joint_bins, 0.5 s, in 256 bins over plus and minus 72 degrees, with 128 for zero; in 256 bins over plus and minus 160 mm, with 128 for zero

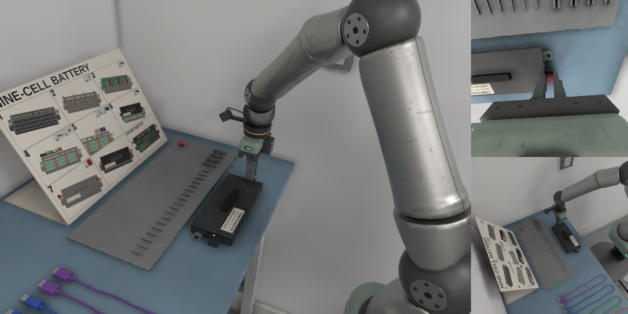R joints 23 27 -16 108 10 46 -45, 434 -285 838, 0 0 -100, 0 -100 0, 14. Torso joints 411. Camera 229 459 1379, 27 -80 -54, -93 -37 8

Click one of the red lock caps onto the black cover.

129 130 129 128 129 126 127 16 128
